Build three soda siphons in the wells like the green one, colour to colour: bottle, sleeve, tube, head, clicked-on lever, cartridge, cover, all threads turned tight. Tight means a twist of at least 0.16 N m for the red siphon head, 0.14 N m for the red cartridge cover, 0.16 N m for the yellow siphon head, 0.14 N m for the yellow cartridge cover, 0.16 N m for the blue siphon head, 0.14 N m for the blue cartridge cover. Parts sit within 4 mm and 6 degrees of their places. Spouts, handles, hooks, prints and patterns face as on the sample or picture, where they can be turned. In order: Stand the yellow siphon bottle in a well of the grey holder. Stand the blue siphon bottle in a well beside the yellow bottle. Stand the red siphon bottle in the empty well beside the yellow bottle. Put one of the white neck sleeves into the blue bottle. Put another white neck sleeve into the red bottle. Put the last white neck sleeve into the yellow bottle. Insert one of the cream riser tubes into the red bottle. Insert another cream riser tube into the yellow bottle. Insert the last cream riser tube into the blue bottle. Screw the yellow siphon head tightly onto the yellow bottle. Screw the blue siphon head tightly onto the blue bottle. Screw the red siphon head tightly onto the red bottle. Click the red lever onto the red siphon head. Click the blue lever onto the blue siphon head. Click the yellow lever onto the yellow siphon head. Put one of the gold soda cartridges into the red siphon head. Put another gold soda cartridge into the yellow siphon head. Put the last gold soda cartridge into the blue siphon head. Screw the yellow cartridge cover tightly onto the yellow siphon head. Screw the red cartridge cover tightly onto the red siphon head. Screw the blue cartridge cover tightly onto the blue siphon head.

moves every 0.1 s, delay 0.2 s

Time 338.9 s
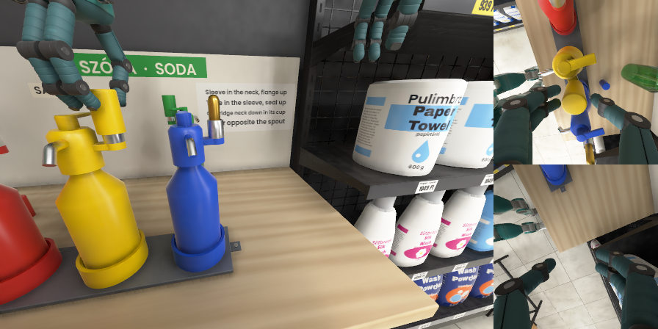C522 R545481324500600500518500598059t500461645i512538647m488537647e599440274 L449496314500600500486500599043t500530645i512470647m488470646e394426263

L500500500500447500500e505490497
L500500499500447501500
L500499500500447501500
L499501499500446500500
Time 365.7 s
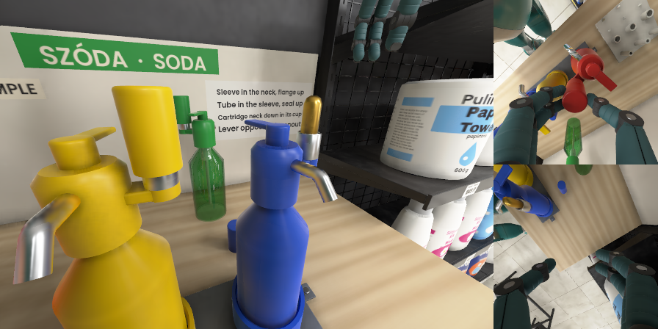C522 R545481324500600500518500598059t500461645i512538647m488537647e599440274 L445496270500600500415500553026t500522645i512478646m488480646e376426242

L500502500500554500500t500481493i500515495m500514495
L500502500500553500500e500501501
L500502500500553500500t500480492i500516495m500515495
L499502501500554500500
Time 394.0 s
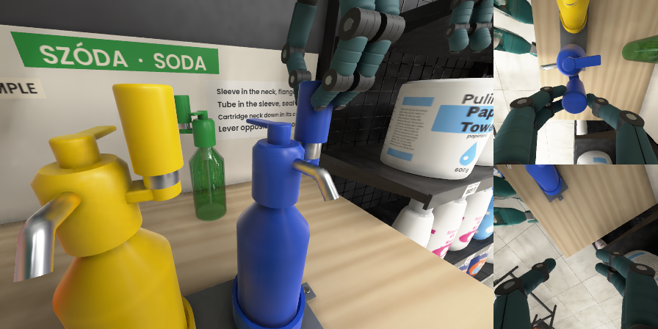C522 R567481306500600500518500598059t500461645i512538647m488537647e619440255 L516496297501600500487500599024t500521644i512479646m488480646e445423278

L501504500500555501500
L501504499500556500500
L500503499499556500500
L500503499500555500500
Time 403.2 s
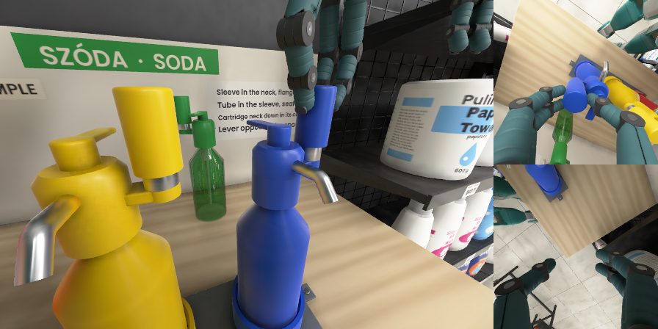C522 R567481306500600500518500598059t500461645i512538647m488537647e619440255 L515496296500600500440500420030t500525645i512477646m488478646e441445287

L501500500500447500500t500505500e500489497
L500500500501445500500
L500500500501445500500
L500500500500445500500
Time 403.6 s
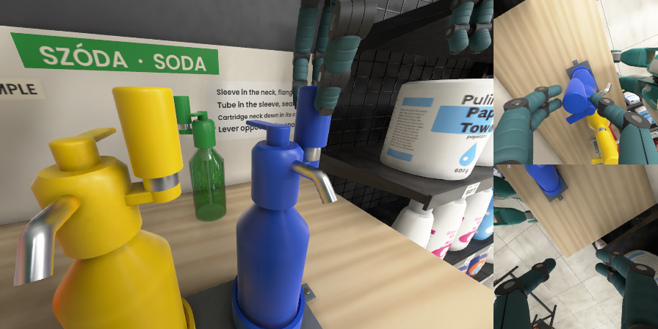C522 R567481306500600500518500598059t500461645i512538647m488537647e619440255 L516496296500600501520501402043t500531645i512470646m488470646e442441285

L501500500500445500500
L500500501500445500500
L500500501500445500500
L500500501500445500500e501487496
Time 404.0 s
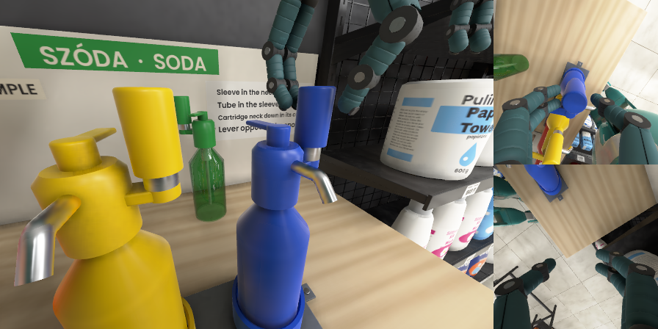C522 R567481306500600500518500598059t500461645i512538647m488537647e619440255 L516496296500600500585500447044t500531645i512470646m488470646e442438284

L501500500501445500500
L500500500501445500500
L500499500500445500500
L499500501500445500500
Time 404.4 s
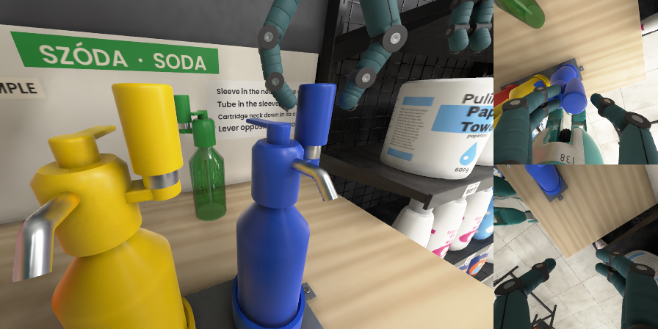C522 R567481306500600500518500598059t500461645i512538647m488537647e619440255 L516496296500600501599500515044t500531645i512470646m488470646e442432283

L500500501500445500500
L500500501500445500500e503486493
L499500500500446500500
L499500500501445500500
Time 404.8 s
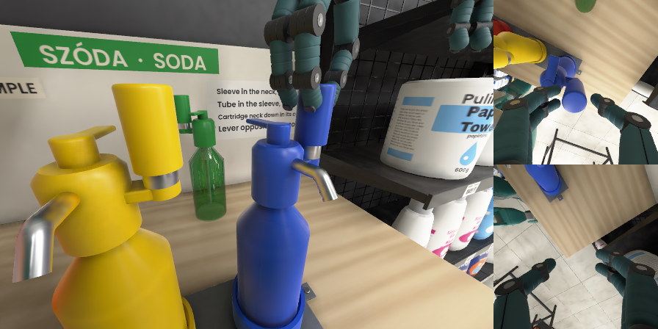C522 R567481306500600500518500598059t500461645i512538647m488537647e619440255 L516496297500600500557500582044t500531645i512470646m488470646e443428280

L499501500500445500500
L500500500500445500500
L500500500500446500500t500496500i500504500m500504500
L499500500500451500500t500493500i500507500m500507500e506486491
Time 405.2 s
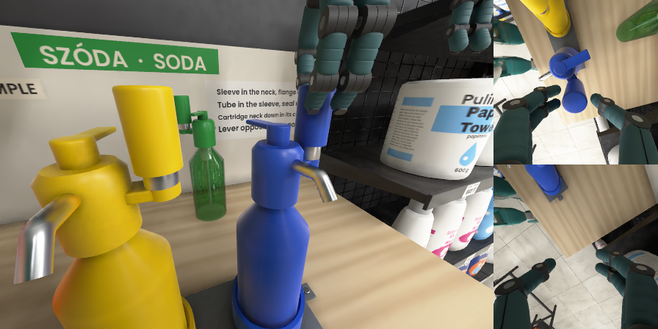C522 R567481306500600500518500598059t500461645i512538647m488537647e619440255 L516496297500600500480500598044t500531645i512470646m488470646e445422277

L499500499500458500500t500494498i500505499m500505499
L500499499500475500500t500498500i500502500m500502500
L500500500500491500500t500496500i500504500m500504500
Lt500497501
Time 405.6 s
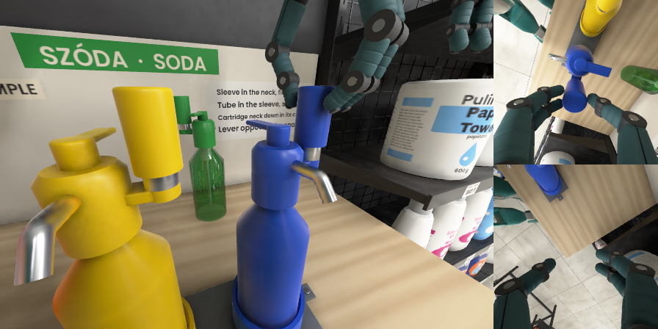C522 R567481306500600500518500598059t500461645i512538647m488537647e619440255 L515496296500600500428500570033t500525645i512475646m488475646e447418274

Li500504501
Lt500497499i500503499
L500501500500503500500t500487495i500510496m500509497
L500503500500519500500t500478491i500517494m500516495
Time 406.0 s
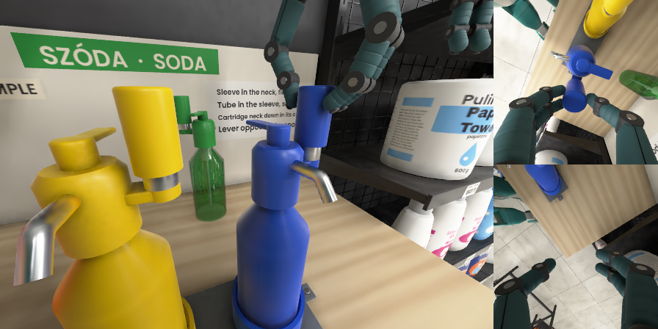C522 R567481306500600500518500598059t500461645i512538647m488537647e619440255 L515496297500600500428500569028t500523645i512478647m488477646e447418274

L501503500500536500500t500478490i500517494m500516494
L501503500500547500500t500477490i500518494m500517494
L500503500500553500500
L500503500500555500500
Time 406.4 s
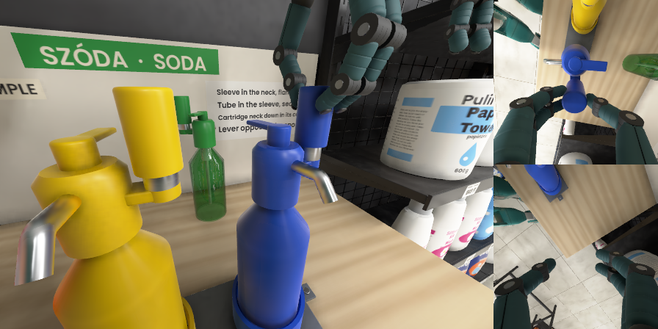C522 R567481306500600500518500598059t500461645i512538647m488537647e619440255 L516497297500600500465500594024t500521644i512479646m488479645e445421277

L501503500500556501500t500477490m500517494
L501503500500556501500
L500503499500555500500
L500503499500555500500e497511505
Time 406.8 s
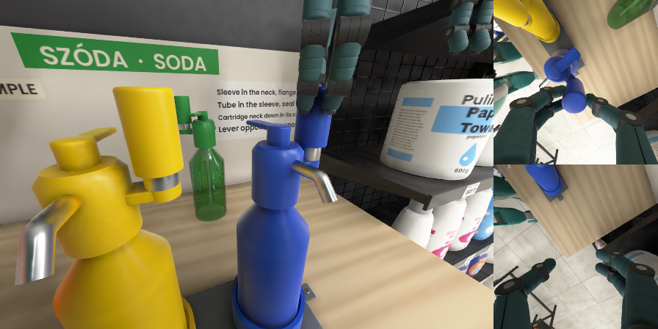C522 R567481306500600500518500598059t500461645i512538647m488537647e619440255 L516497297500600500553500585024t500521644i512479646m488479645e444428280

L500503500500555500500
L500503500499555501500
L500503500500556501500
L500503500500556500500
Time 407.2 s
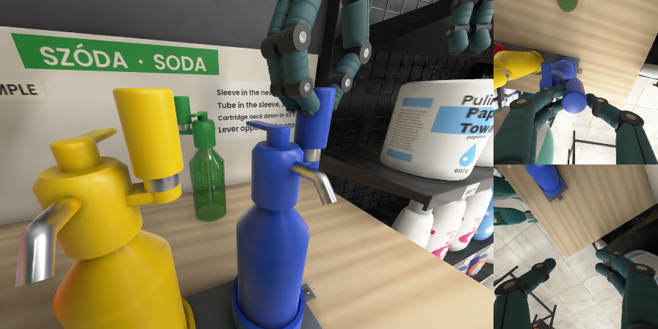C522 R567481306500600500518500598059t500461645i512538647m488537647e619440255 L516497296500600500595500531024t500521644i512479646m488479645e443433282

L500503500500556500500
L499502500499555500500
L499503499499555500500e498509504
L500503500500555500500
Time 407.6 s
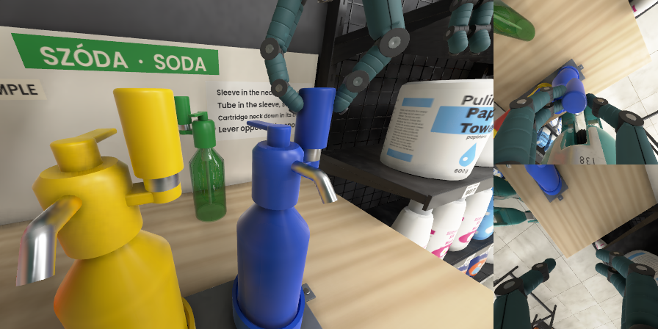C522 R567481306500600500518500598059t500461645i512538647m488537647e619440255 L516497296500600500588500452024t500521644i512479646m488479645e442438284

L499502500500556500500
L499502500500556500500
L499503500500556500500
L500503500499555500500
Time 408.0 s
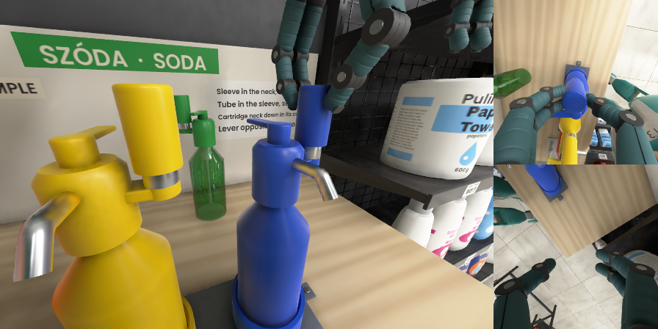C522 R567481306500600500518500598059t500461645i512538647m488537647e619440255 L516496296500600500525500403024t500521644i512479646m488479645e441441286

L500502501499554501500
L500502501500549501500e500506501
L499503500500543500500
L499502500500526500500
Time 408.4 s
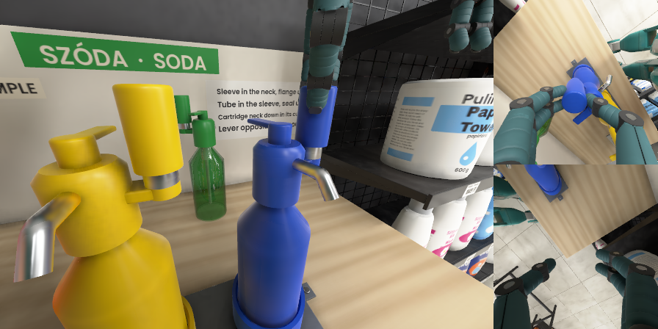C522 R567481306500600500518500598059t500461645i512538647m488537647e619440255 L516496296500600500451500413024t500521644i512479646m488479645e442445287

L500502500499510500500
hold
hold
L500501500t500483494i500514496m500513496
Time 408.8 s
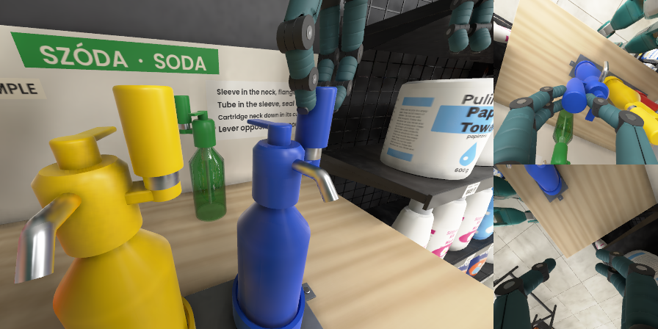C522 R567481306500600500518500598059t500461645i512538647m488537647e619440255 L515497296500600500432500427024t500521644i512479646m488479645e441446287

L500499500t500494498i500505499m500505499
Lt500501500i500499500m500499500
L500500500500497500500t500502500i500498500m500498500
L501500500500481500500t500502500i500497500m500497500
L501500500500463500500t500503500i500496500m500496500
L501500500501452500500t500506500i500494500m500494500
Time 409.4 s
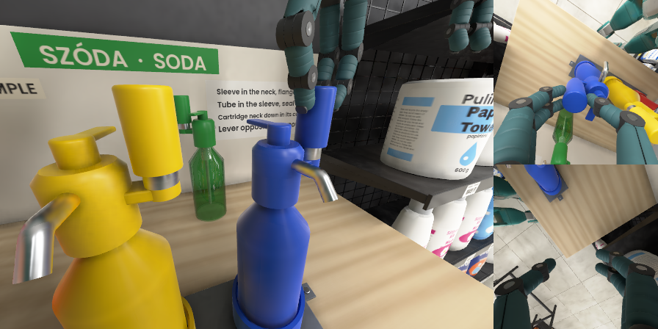C522 R567481306500600500518500598059t500461645i512538647m488537647e619440255 L515496296500600500440500420030t500524645i512477646m488477646e441445287

L500500500501448501500t500507500e501489497
L500500500500445500500t500505500
L501500500500444500500t500502501m500498501
L500500501500445500500
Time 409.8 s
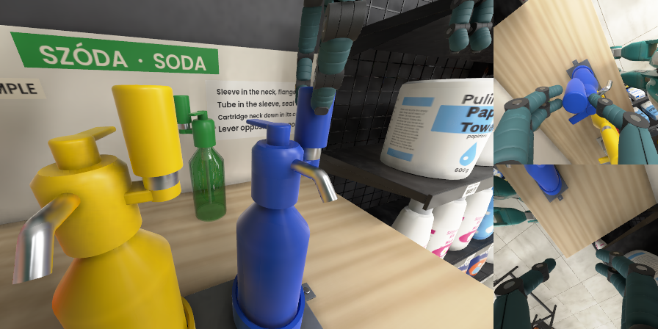C522 R567481306500600500518500598059t500461645i512538647m488537647e619440255 L516496296500600500501500400041t500530645i512472646m488472646e442441286

L501500501500445500500i500499500
L500500501500445500500e500488496
L500500500501446500500
L500500500501445500500
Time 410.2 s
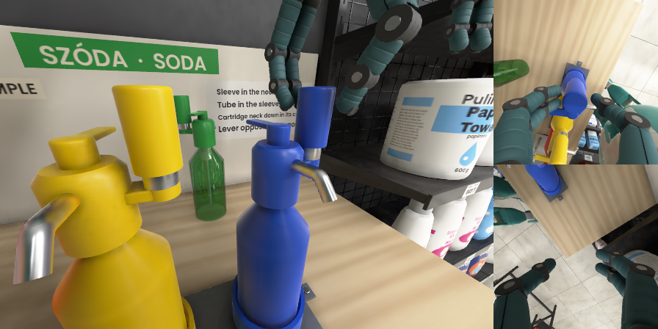C522 R567481306500600500518500598059t500461645i512538647m488537647e619440255 L516496296500600500574500432043t500531646i512471646m488470647e442438284

L500501500500445500500
L500500501500445500500
L500500501500445500500
L500500500500445500500e502486494
